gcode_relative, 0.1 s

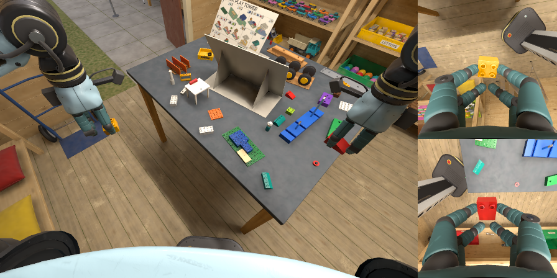R 361 -289 1133, -6 -6 -100, 71 -71 0, 27, tips 18 -22 131, 19 21 131, -19 12 129, -19 -12 129. L 364 289 1132, -6 7 -100, -80 -61 0, 27, tips 18 22 131, 19 -21 131, -19 -9 128, -19 9 128. Base. Head 4 56. Camera 123 7 1466, 56 4 -83, 7 -100 0

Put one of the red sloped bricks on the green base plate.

T1 G91 G1 X-0.3 Y0.3 Z0.2 A0.0 B0.0 C0.0 S11.9
T1 M100 (thumb) 0.0 1.8 -0.5
T1 M100 (index) -0.5 -2.9 -1.0
T1 M100 (middle) 0.0 -2.5 -1.0
T1 M100 (ring) 0.0 2.6 -1.0
T2 G91 G1 X-0.3 Y0.3 Z0.0 A0.0 B0.0 C0.0 S12.0
M100 (base) 21.3 22.5 -3.6
